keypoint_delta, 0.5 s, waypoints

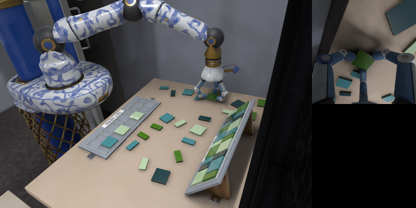R 180 515 785, 1 100 -1, -48 0 -88, 45, tips 0 -29 134, 28 13 133, -28 13 133. Base. Camera 523, -6 55 83, 99 12 0

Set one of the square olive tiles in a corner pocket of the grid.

R421476495467500497525500509t500502499i491497496m510498496 B500500500
